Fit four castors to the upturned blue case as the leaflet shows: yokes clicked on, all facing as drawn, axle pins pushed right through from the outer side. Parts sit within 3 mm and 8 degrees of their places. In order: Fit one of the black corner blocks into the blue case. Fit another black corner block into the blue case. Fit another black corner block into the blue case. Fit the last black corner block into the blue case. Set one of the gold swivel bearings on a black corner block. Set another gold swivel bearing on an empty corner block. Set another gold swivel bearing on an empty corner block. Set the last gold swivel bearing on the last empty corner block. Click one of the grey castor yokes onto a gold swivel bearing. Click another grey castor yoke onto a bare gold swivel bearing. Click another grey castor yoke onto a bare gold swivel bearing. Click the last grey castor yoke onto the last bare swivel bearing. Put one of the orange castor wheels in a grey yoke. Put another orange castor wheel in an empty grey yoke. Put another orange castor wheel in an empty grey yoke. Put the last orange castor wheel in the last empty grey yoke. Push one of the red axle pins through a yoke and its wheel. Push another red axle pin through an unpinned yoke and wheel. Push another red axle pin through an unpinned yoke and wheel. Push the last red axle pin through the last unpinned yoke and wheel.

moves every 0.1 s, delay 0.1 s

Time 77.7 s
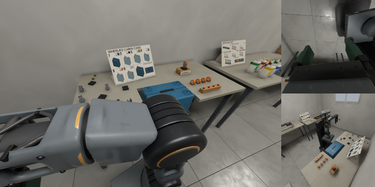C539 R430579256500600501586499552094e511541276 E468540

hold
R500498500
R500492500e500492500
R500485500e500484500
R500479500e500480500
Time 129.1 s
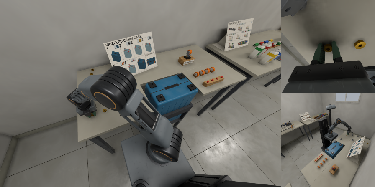C552 R421653327500600500593500537023e483554298 E478552

hold
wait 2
R500494500
R500485500
R502473501
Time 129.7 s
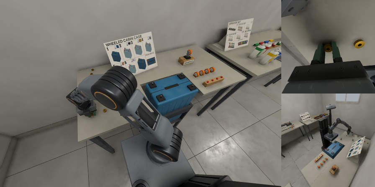C552 R421650327500600500593500537023e484553297 E478552

R506464504
R515461509
R524464514
R534476520
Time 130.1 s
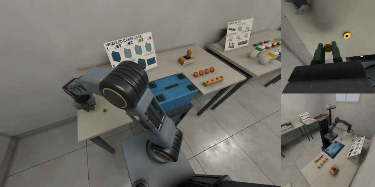C552 R426636330500600500593500537023e491548295 E478552

R542487524
R546495527
R547499527
R547501527
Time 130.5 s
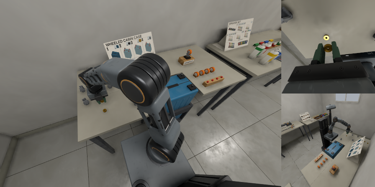C552 R444631340500600500593501536023e503543295 E478552

R547500527
R548500528
R548501528
R547501528
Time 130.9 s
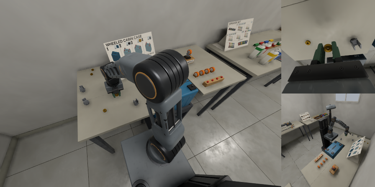C552 R465631352499600500593501536023e512540295 E478552

R547501527
R548500527
R548500528
R548500528
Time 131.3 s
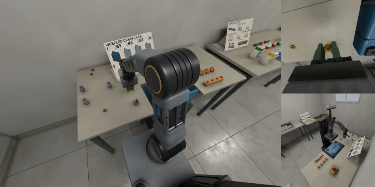C552 R486631364499600499593501536023e517540297 E478552

R547501528
R548501528
R547501527
R544500525
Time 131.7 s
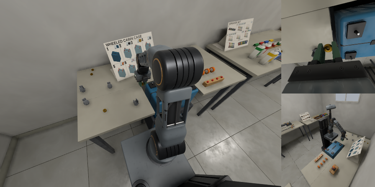C552 R507631375499600499593501536023e522541302 E478552

R539501523
R529501518
R518501511
R508500505
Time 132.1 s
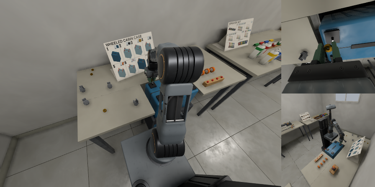C552 R522631384500600499593501536023e526543308 E478552

hold
R500500500
hold
hold
R502504500
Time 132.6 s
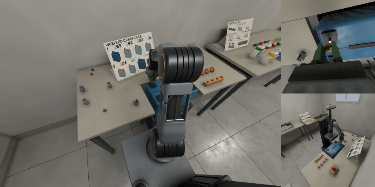C552 R523631384500600500593500537023e526544309 E478552

R503508500
R504512500
R503514501501500500500
R501513501
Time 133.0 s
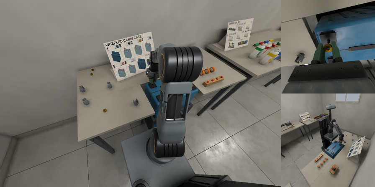C552 R524635385500600500593500536023e527544311 E478552

R500511500
R500511499
R500512500
R500511500
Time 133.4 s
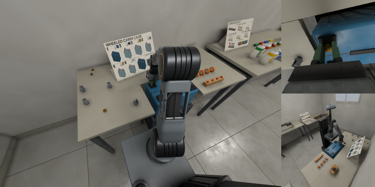C552 R525640385500600500593500537023e527545313 E478552

R500508500
R500504500
hold
hold
R500501500500500500518
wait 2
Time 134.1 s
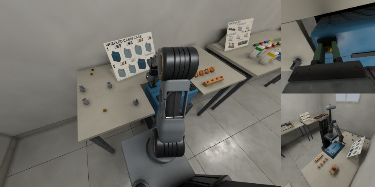C552 R525643385500600500593500537023e527546314 E478552

hold
R500500500
hold
hold
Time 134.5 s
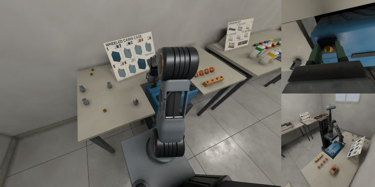C552 R525643385500600500593500537041e527546314 E478552

hold
R500494500
R500487500
R498482499
R493481496
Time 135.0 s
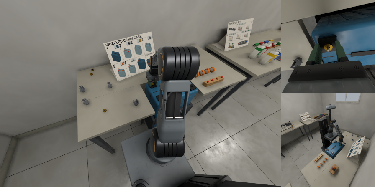C552 R525640384500600500593500537041e527545313 E478552

R481485489
R470491482
R462495476
R458498474
